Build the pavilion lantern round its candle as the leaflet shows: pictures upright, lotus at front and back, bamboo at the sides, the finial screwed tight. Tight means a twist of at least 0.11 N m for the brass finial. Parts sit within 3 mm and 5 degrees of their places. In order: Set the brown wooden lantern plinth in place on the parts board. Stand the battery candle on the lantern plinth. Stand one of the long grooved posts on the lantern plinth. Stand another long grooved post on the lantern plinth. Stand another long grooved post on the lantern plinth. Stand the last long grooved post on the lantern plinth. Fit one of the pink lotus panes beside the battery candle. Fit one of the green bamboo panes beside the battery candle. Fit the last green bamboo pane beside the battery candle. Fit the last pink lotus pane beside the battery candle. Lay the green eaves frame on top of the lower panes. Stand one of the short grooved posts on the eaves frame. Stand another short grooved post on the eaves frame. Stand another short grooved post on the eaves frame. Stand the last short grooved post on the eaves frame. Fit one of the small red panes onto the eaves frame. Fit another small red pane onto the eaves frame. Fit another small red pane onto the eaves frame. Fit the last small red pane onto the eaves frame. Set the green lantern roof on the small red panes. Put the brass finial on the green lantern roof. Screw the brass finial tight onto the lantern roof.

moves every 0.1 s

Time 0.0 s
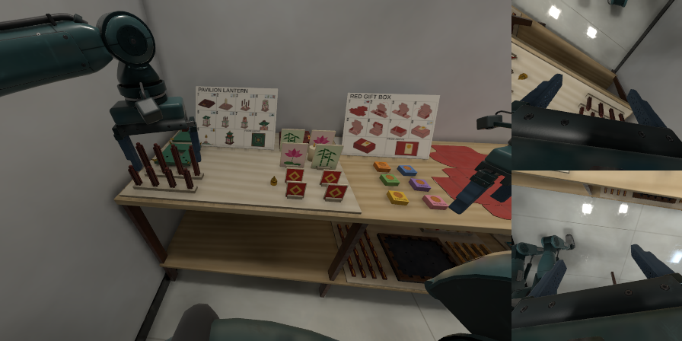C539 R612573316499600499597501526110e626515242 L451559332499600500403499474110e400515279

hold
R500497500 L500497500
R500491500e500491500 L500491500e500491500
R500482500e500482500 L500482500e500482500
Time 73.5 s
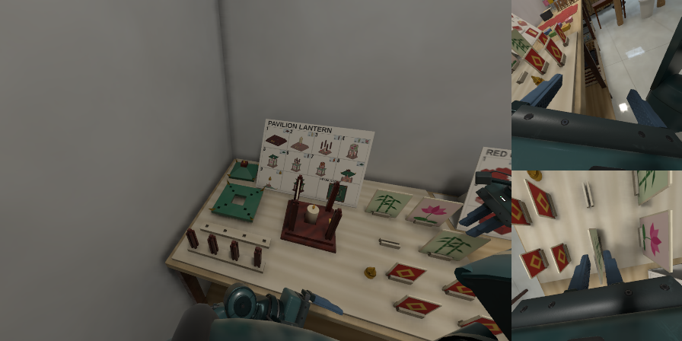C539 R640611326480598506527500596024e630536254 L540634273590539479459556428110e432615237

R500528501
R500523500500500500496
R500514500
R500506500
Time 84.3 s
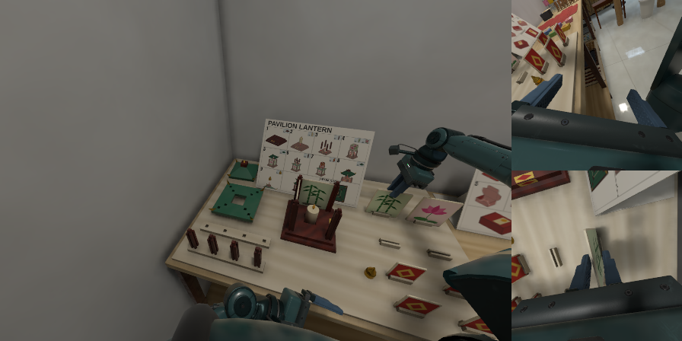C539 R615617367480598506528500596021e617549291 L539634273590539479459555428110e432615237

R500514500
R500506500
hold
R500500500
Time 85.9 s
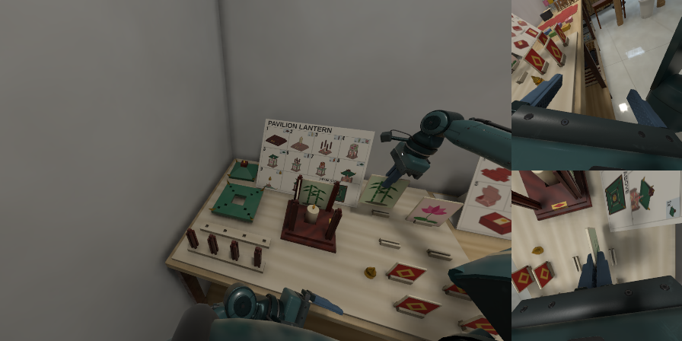C539 R598600361480598505528500596004e621545284 L539634273590539479459555428110e432615237

R460471487
R460471487
R459470487
R460471486
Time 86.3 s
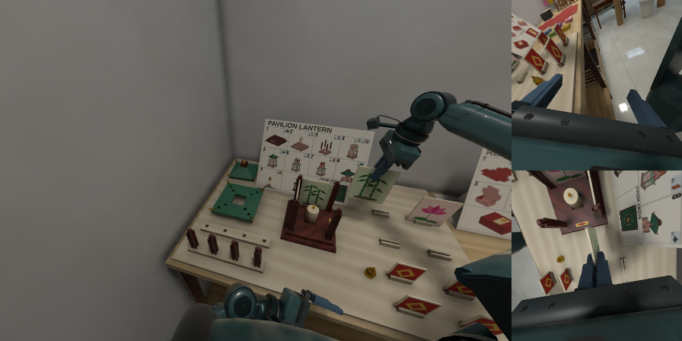C539 R581587355480598505528500596004e622543284 L540634273590539479459555428110e432615237

R460471486
R459472487
R458474486e493496514
R457479486e492495516
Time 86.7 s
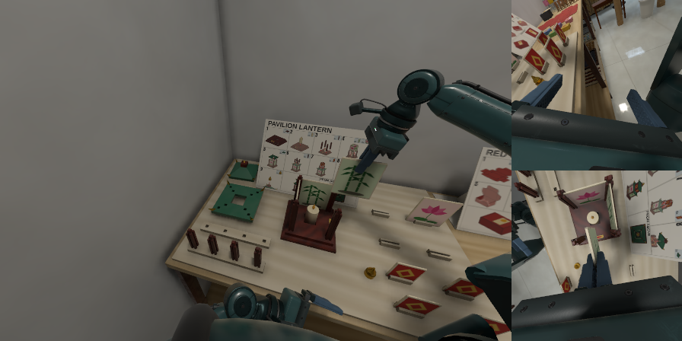C539 R564576349480598505528501596004e620542288 L539634273590539479459556428110e432616237

R455483485
R453492485
R455499485
R464507487
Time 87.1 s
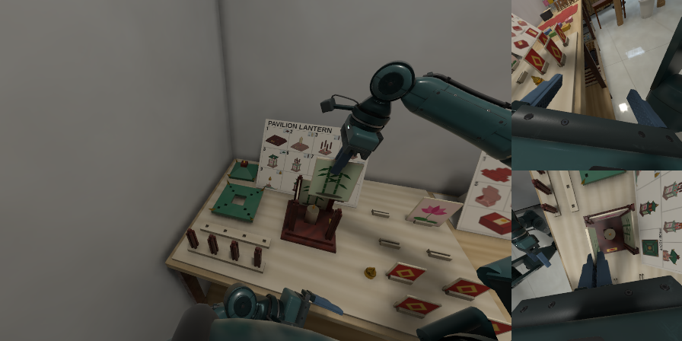C539 R545574343480598505528501596004e614542296 L540634273590539479459555428110e432615237

R476510491
R487507496
R496502499
hold
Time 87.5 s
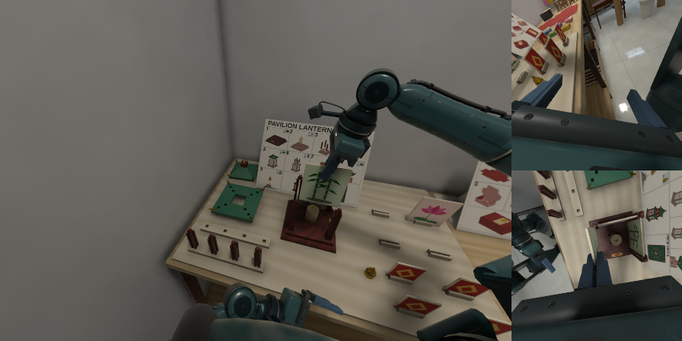C539 R540576341480598505528501596004e612543299 L540634273590539479459555428110e432615237

hold
R500502500
R500505500
R500508500
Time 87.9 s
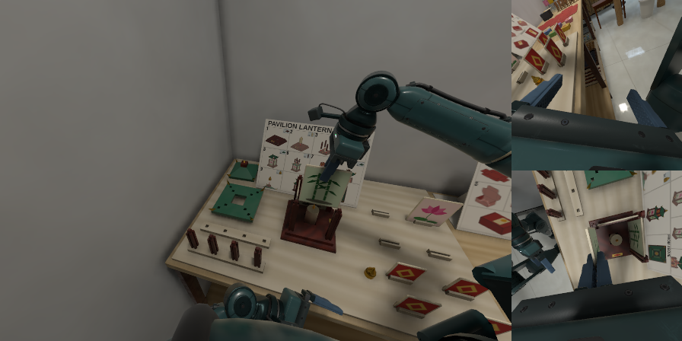C539 R540577341480598505528501596004e612543299 L539634273590539479459555428110e432615237

R501510500
R501511500
R500510500
R500507500
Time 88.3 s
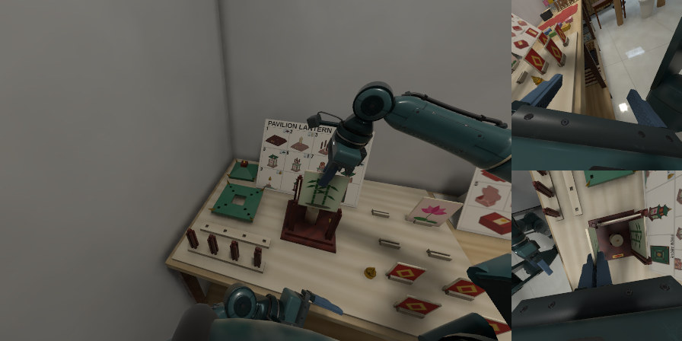C539 R540582341480598505528501596004e613544298 L539634273590539479459555428110e432615237

hold
R500500500
hold
R500501500
R500510500
R500520500
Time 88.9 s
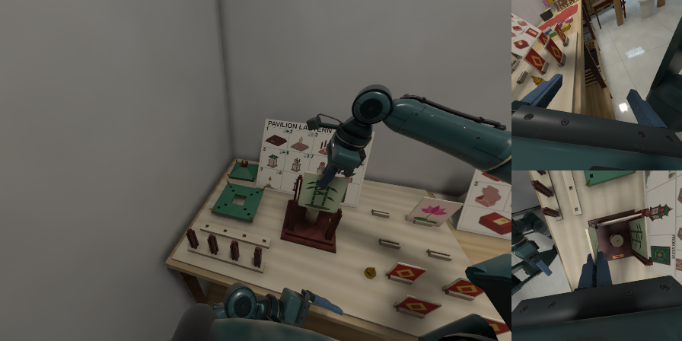C539 R540584341480598505528501596004e613545297 L540634273590539479459555428110e432615237

R500529500
R500533500
R500535500
R500535500
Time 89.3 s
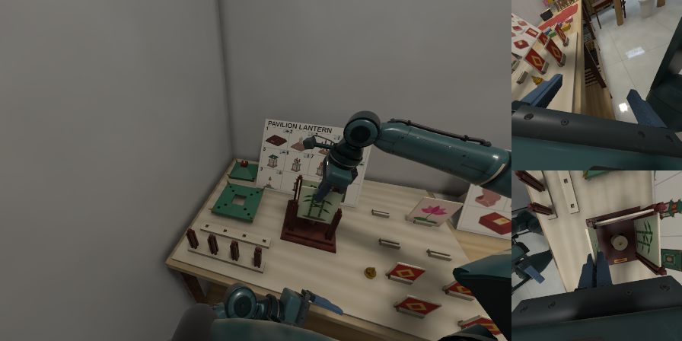C539 R540597341479598504527501596004e614549296 L539634273590539479459555428110e432615237

R500534500e500505499
R500532500
R500526500
R500520500500500499514
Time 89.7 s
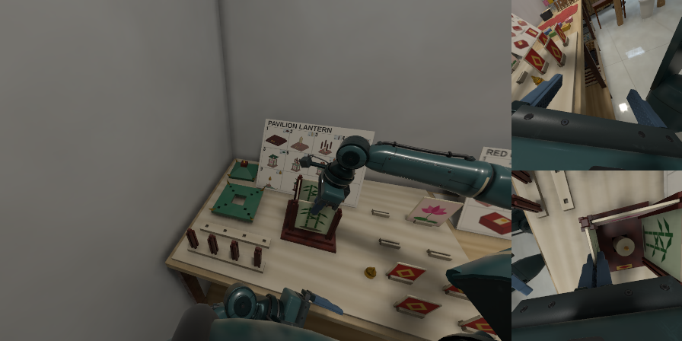C539 R540610341479598504528501596004e614551296 L540634273590539479459555428110e432615237

R500511500
hold
hold
hold
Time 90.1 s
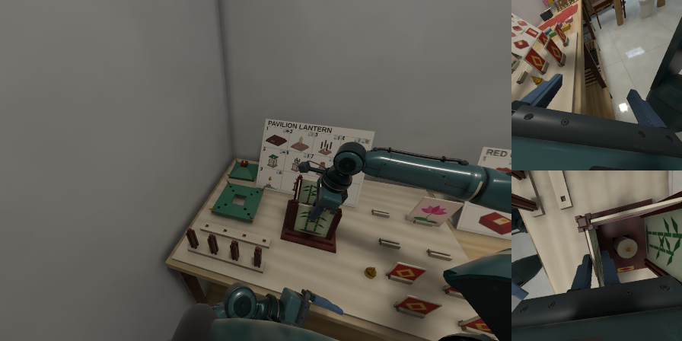C539 R540613341480598504528501596018e613552296 L539634273590539479459555428110e432615237

hold
hold
R500485500
R503471500
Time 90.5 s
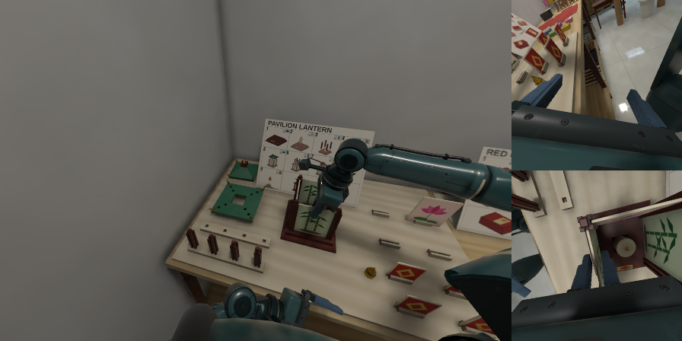C539 R540609341480598505528501596018e613551296 L539634273590539479459555428110e432615237

R514464502500500499500
R527467503499500497500
R539473505498500495500
R547479506498500495503
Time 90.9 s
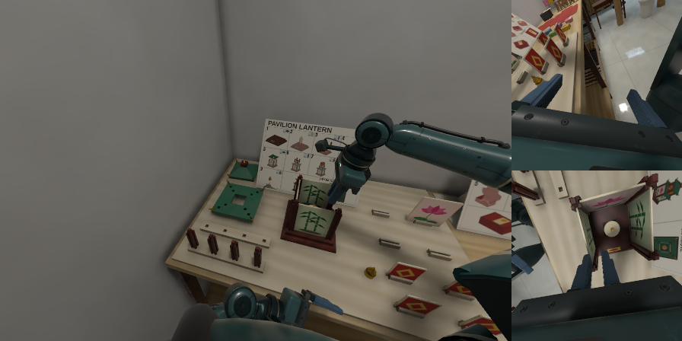C539 R553596343485599503528501596018e617546292 L540634273590539479459555428110e432615237

R551486507499500495500
R552492507499500494500
R553497507498500494500
R553500507498500494500
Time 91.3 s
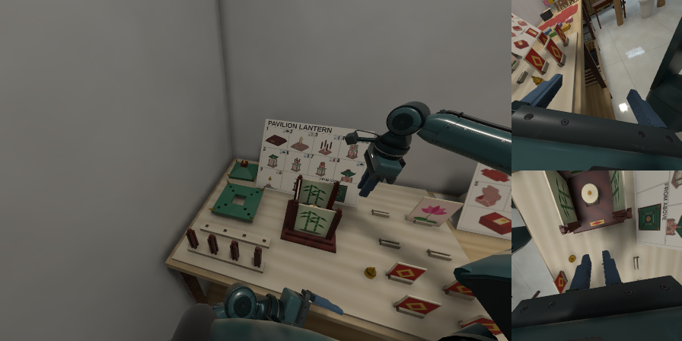C539 R575593346493600501528501596021e622543284 L540634273590539479459555428110e432615237

R553504507498500495500
R552506507499500495500
R553508507499500494500
R553509507499500494503
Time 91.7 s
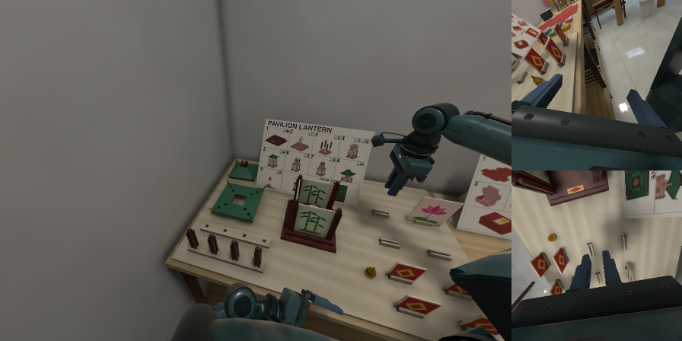C539 R598596349500600499527501596021e624542279 L539634273590539479459555428110e432615237

R552510507498500494500
R552511507499500494500
R552511507499500494500
R552510507499500494500
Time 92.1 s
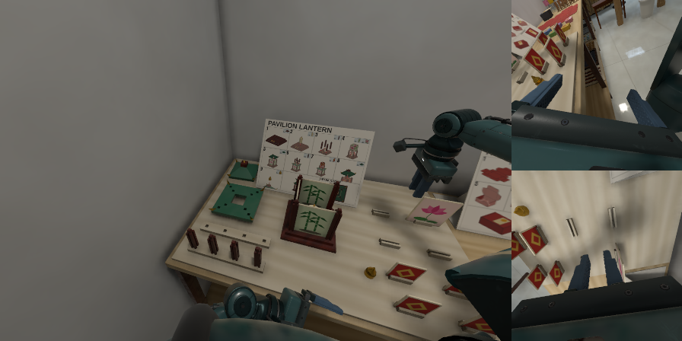C539 R620600352508600497527500596024e624543279 L539634273590539479459555428110e432615237

R552510508499500495500
R551510508499500495503
R551510507499500494500e494504514
R549510507499500494500e492503517
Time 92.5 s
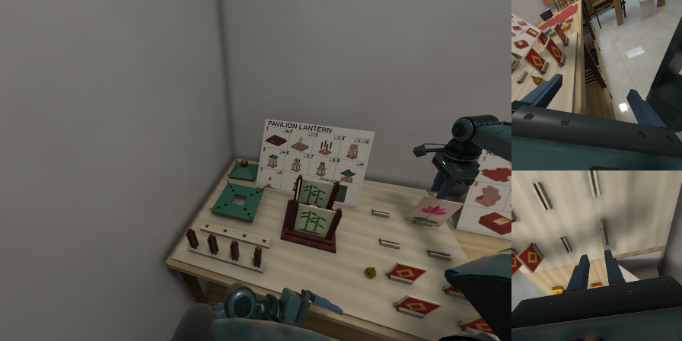C539 R642605356516599495527500596027e622545283 L539634273590539479459556428110e432616237

R539511506499500495500
R526511505499500496500
R513507503
hold
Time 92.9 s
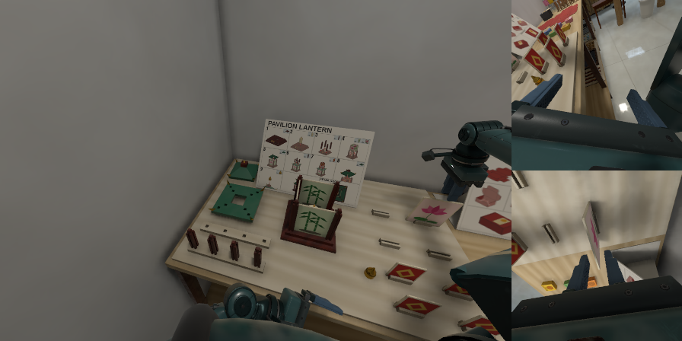C539 R652609357520598494527501596027e619546289 L539634273590539479459555428110e432615237

hold
hold
hold
R500501500
R500508500500500500497
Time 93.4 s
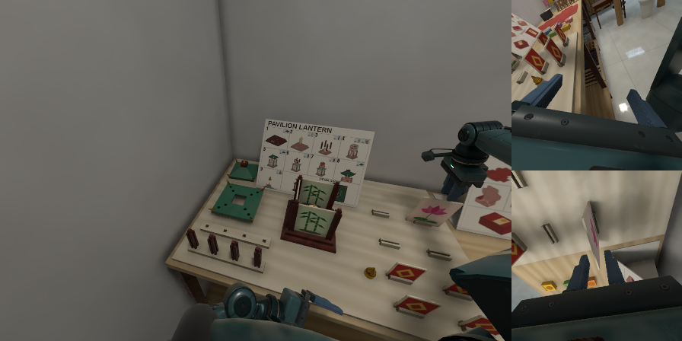C539 R652609357520598494527500596027e619547289 L540634273590539479459555428110e432615237

R500521501
R500528501500500500497
R501526500
R500518500501500500496
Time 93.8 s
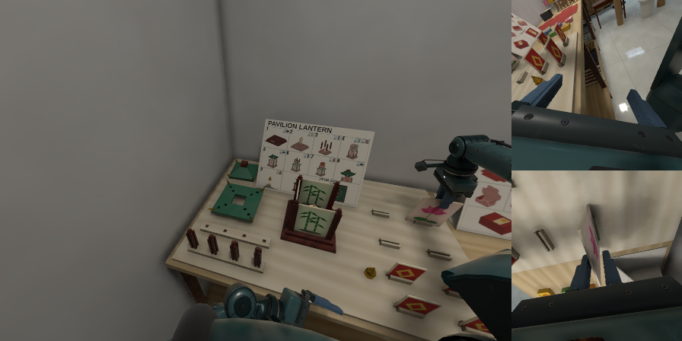C539 R652619357520598494527500596017e617550291 L539634273590539479459555428110e432615237

R500509500
R500503500
hold
hold
R500500500500500500483
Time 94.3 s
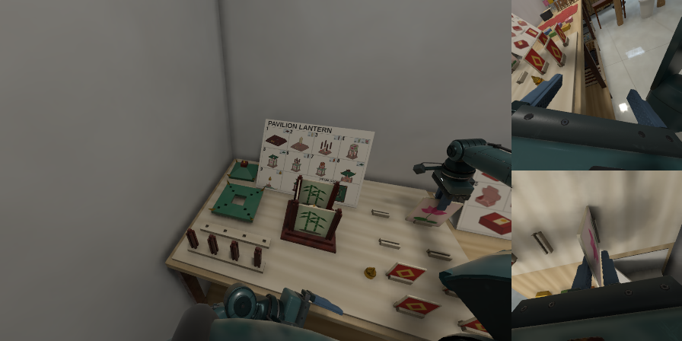C539 R652621357520598495527500596017e617551291 L539634273590539479459555428110e432615237

hold
hold
hold
R500497500500499500500
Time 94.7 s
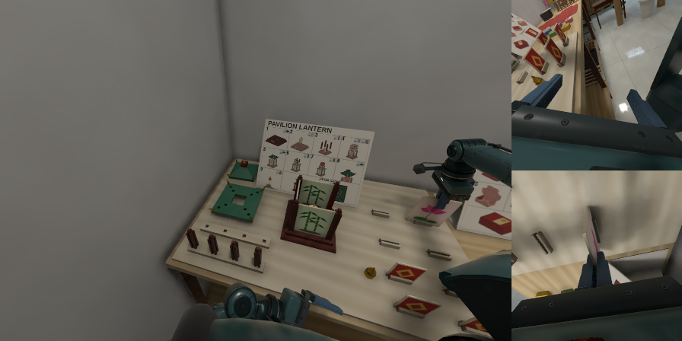C539 R652621357520598495527500596004e617551291 L539634273590539479459555428110e432615237

R498485500500497500500
R494472500500494500500
R481469500500489500500
R468475499500484500500
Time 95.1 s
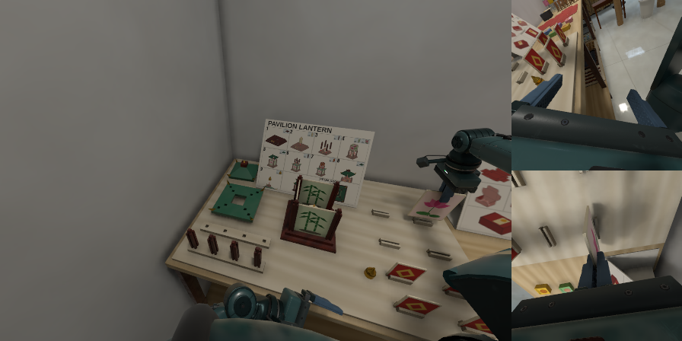C539 R648612357520598497518500598004e620547287 L539634273590539479459555428110e432615237

R461479498500481500500
R461480498500481500500
R460481498499481500500
R459482499499481501500
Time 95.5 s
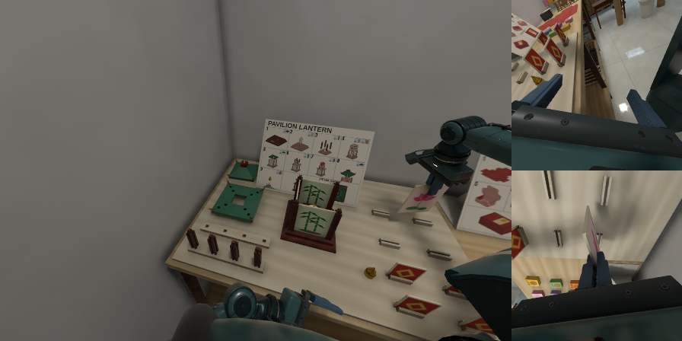C539 R632603356521598502490500600004e624543280 L539634273590539479459555428110e432615237

R459481499500481501500
R460481498500481500500
R459481498499481500500
R459481499499481500500
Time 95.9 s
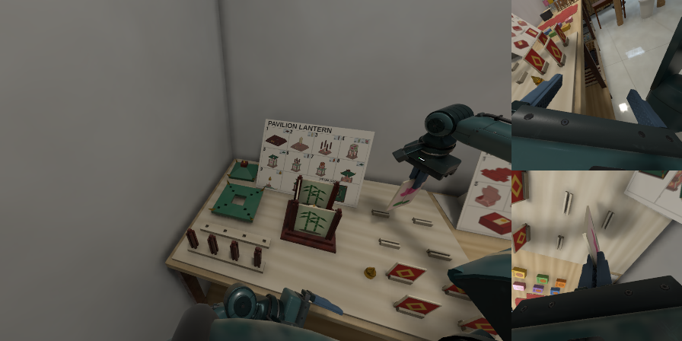C539 R614595355520598508463500593004e624542279 L539634273590539479459555428110e432615237

R459481499500481501500
R460481499500481501500
R460481498500481500500
R459481499500481500500
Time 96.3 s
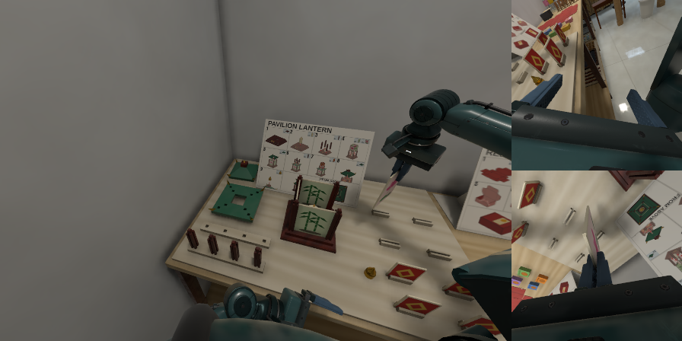C539 R597587354516598513438500579004e623542281 L539634273590539479459555428110e432615237

R458481499500481500500e493498514 Le500501500
R459481498499481500500
R459481498500481500500
R459482498500481501500
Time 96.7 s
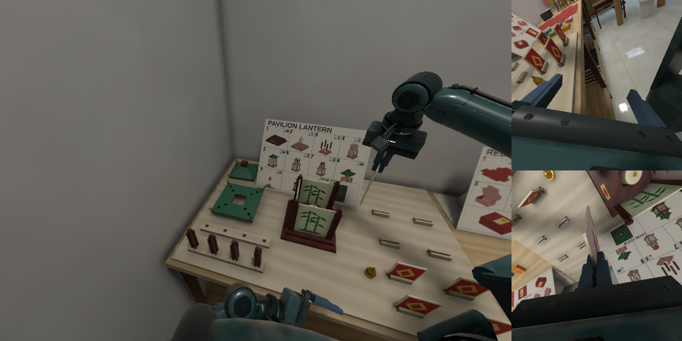C539 R580578354512598517419500558004e620541288 L540634273590539479459555428110e432615237

R459482498500481501500
R461484498500481500500
R468497499500483500500
R478510499500486500500
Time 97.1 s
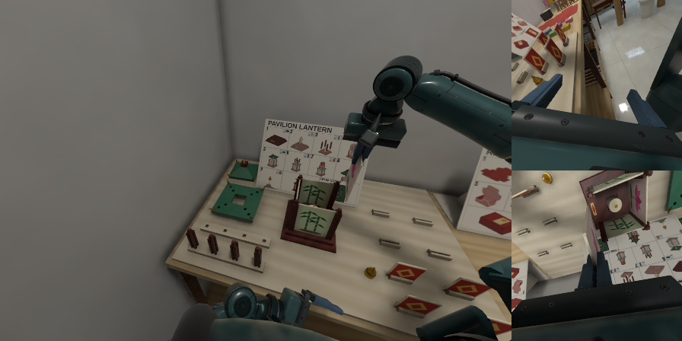C539 R564573353507598520406500534004e615542295 L540634273590539479459555428110e432615237

R489512499499492500500
R496505500
hold
hold
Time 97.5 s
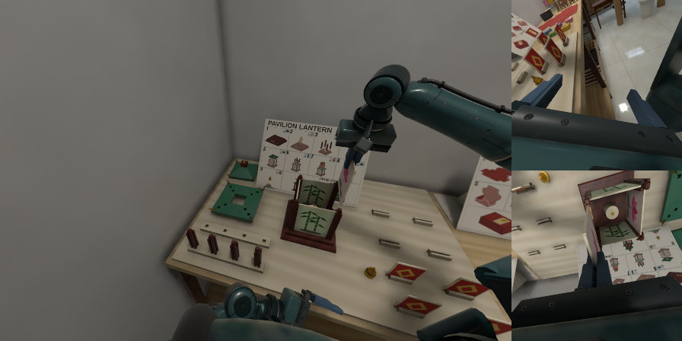C539 R561576352506598519404500527004e614542296 L540634273590539479459555428110e432615237

R501501500
R501504500
R500508500500500501500
R500510500
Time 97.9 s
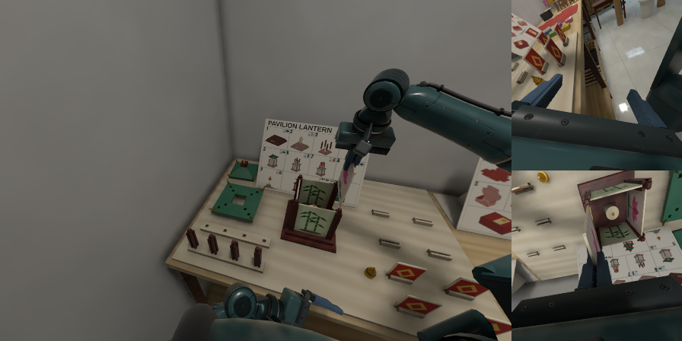C539 R561578352505598519404499528004e614543296 L539634273590539479459555428110e432615237

R500511500
R500511500
R500507500
hold
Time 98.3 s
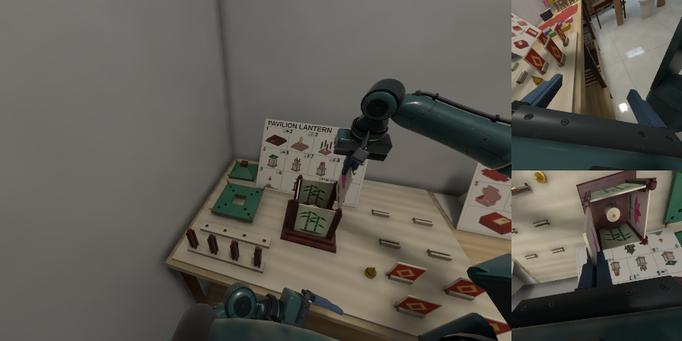C539 R561582352505598519404499528004e615544295 L539634273590539479459555428110e432615237

hold
R500510500
R500521500
R500529500
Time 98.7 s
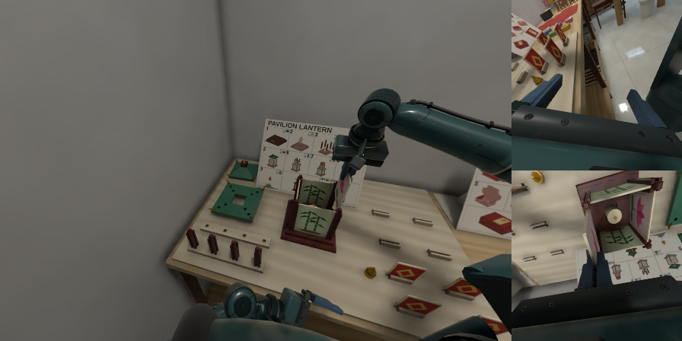C539 R561588352505598519404499528004e615545294 L539634273590539479459555428110e432615237

R500533500
R500535500
R500534500
R500534500
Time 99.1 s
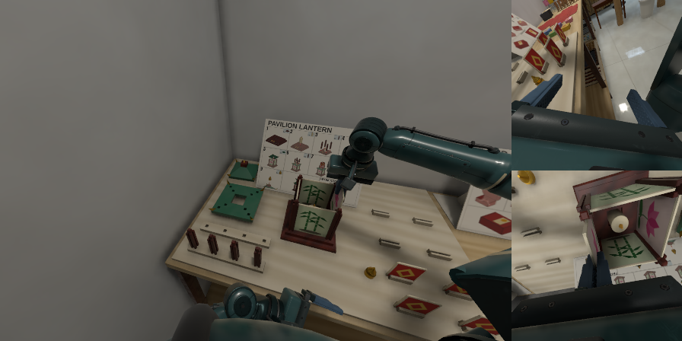C539 R561603352505598519404499528004e616548293 L539634273590539479459555428110e432615237

R499533500e500503500
R500527500e499502501
R500519500501500500514
R500511500
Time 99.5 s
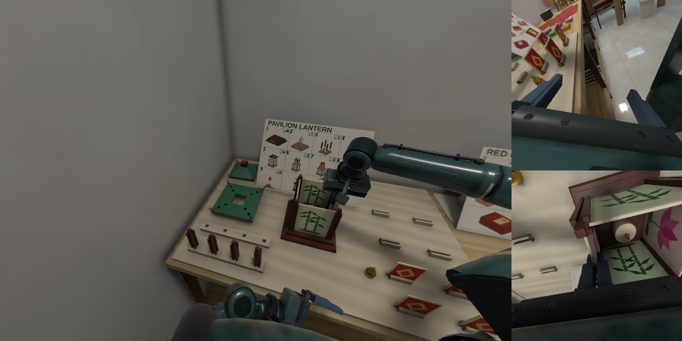C539 R561613352505598520404499528009e615550293 L539634273590539479459555428110e432615237

hold
hold
hold
hold
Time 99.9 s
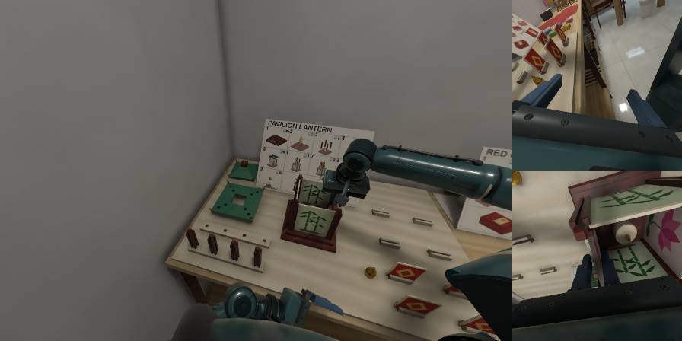C539 R561613352505598520404499528018e615550293 L539634273590539479459555428110e432615237

hold
R500484500
R498470500500501500504
R490466503499506500500
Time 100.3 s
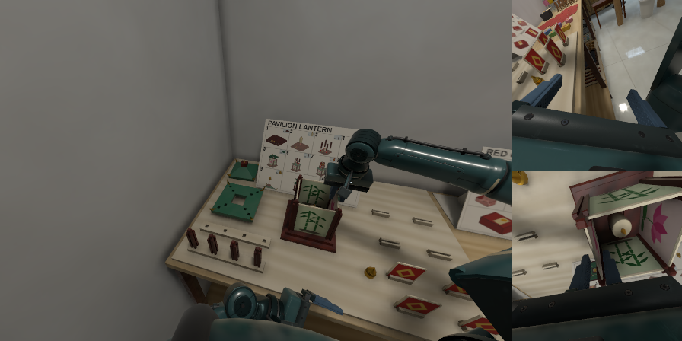C539 R560605352505598520404499529022e616549294 L539634273590539479459555428110e432615237

R479472506499513501505
R469480509498517502500
R464487511498518503506
R462490511499518503500
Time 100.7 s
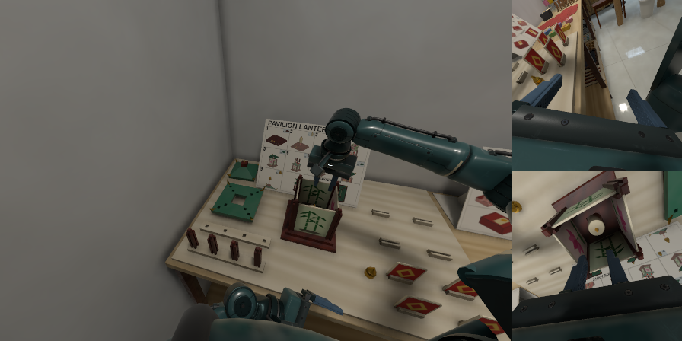C539 R547597356506599516414497551033e607549304 L540634273590539479459555428110e432615237

R462491511499518502505
R462493511499518502500
R461496510499518502505
R460501509499518502500
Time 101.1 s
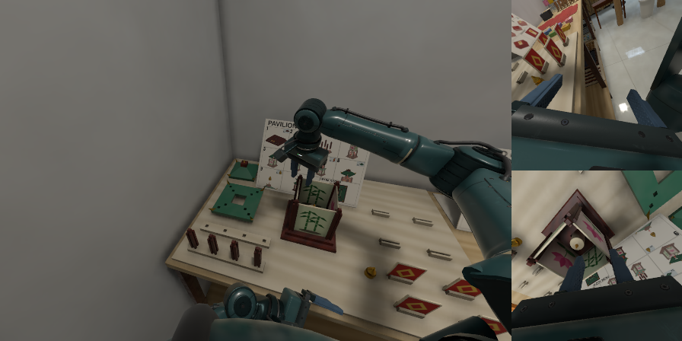C539 R530595361507599512431496572043e592551315 L540634273590539479459555428110e432615237

R460506508499517503505
R462512507499517503500e466504515
R463515506499518502506
R464518505499518502500
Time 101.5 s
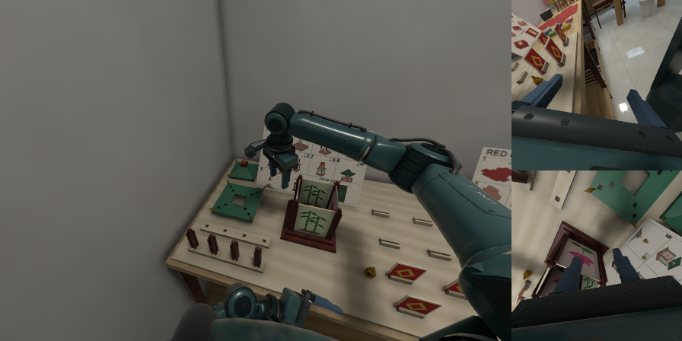C539 R514600363507599508453496588054e577553322 L539634273590539479459556428110e432615237

R465522504499518503505
R466524503499518503500
R467525502499518503505
R468527502499518503500
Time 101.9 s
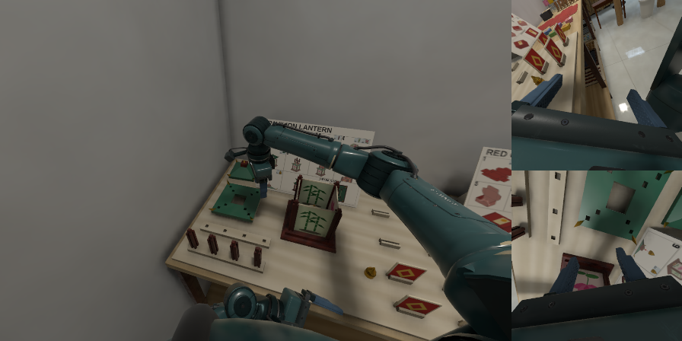C539 R499610365505600505478496598064e563559324 L540634273590539479459555428110e432615237

R469527502499518502505
R469528502499518502500
R469528501499517503506
R469528502500517503500
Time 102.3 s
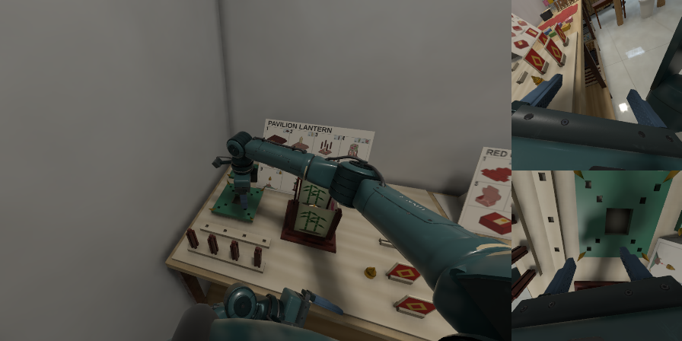C539 R486622365502600502505498600075e549564323 L540634273590539479459555428110e432615237

R470527502500518502503
R475526501499516502500
R482522501499513502500
R491514501500508502500
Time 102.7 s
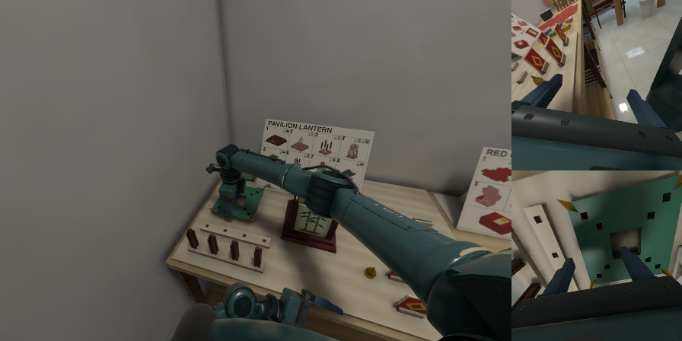C539 R477633366500600500526500596078e536568320 L540634273590539479459555428110e432615237

hold
hold
R500499500
R499501500500500500497
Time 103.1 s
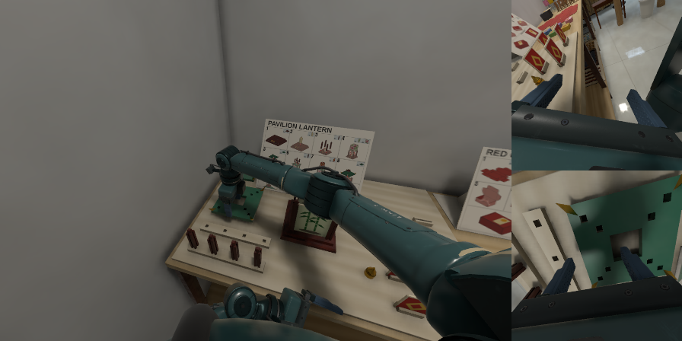C539 R476633366499600500527500596078e536569319 L540634273590539479459555428110e432615237

R499510500
R500519500500499500490
R500521500
R500517500
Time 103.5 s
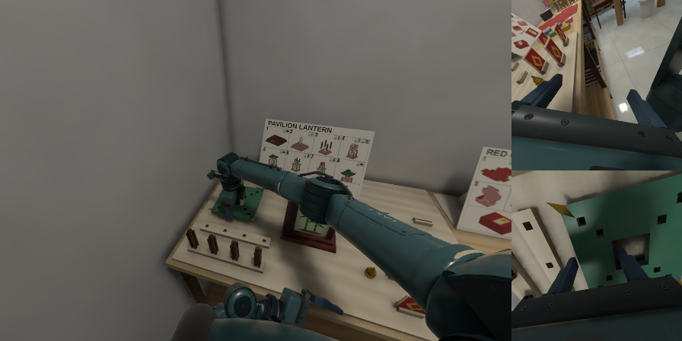C539 R476640366499600500527500596067e533571318 L539634273590539479459555428110e432615237

R500510500
hold
R500500500
R500500500500500500477
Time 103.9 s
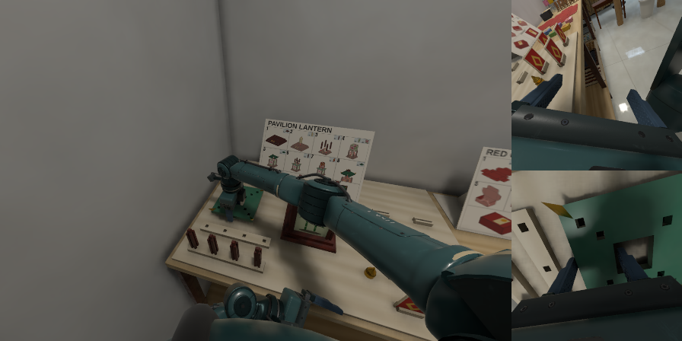C539 R476642366499600500527500596066e532572317 L539634273590539479459555428110e432615237

R500500500
hold
hold
R500497500
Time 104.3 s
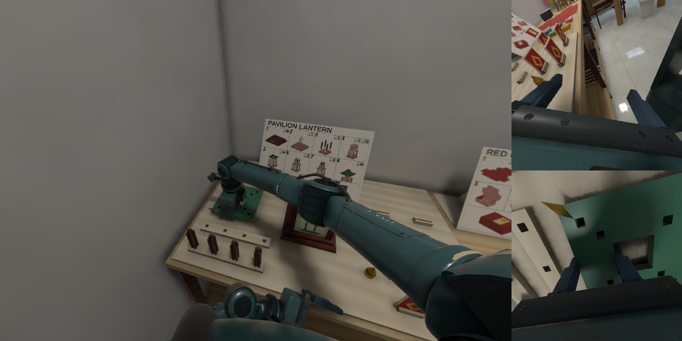C539 R476642366499600500527500596056e532572317 L539634273590539479459555428110e432615237

R501483499
R504467498e517487511
R510454496
R517449492
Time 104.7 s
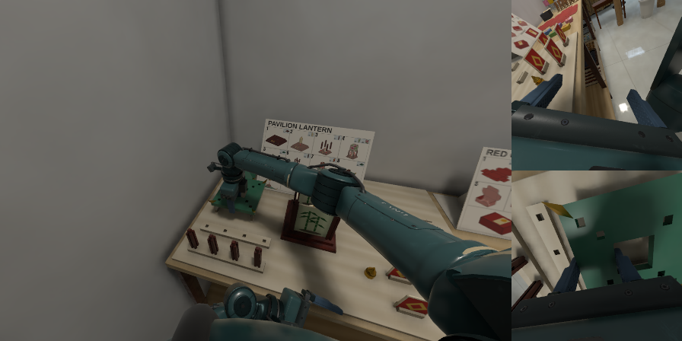C539 R479627364499600500527500596056e540568321 L540634273590539479459555428110e432615237

R523450489
R528453487
R532455485
R535458483
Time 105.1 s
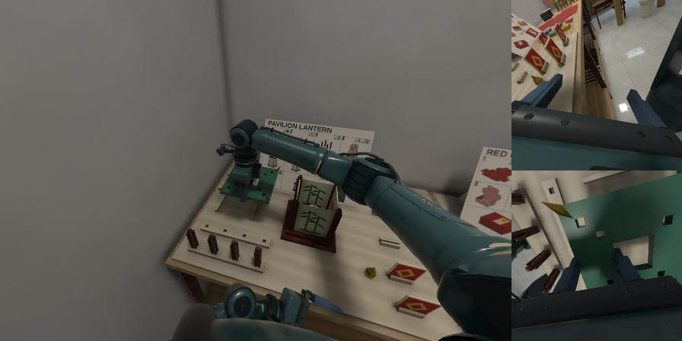C539 R491608358499600500526500596056e556563323 L539634273590539479459555428110e432615237

R538461482
R541466483e543481497
R546473483500501499500e548479493
R551482482e550485487
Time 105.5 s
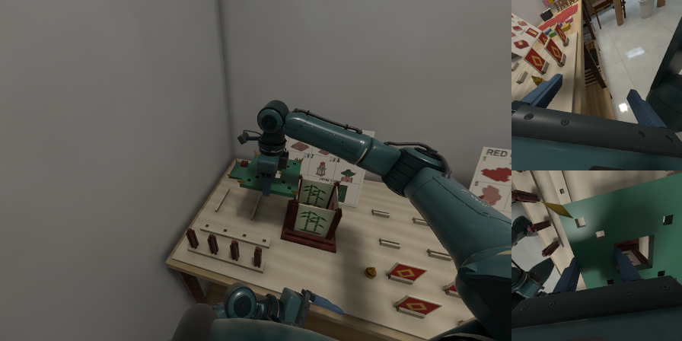C539 R510595351500600501527499596056e575556322 L540634273590539479459555428110e432615237

R553492482
R554500484
R554506485
R552509486
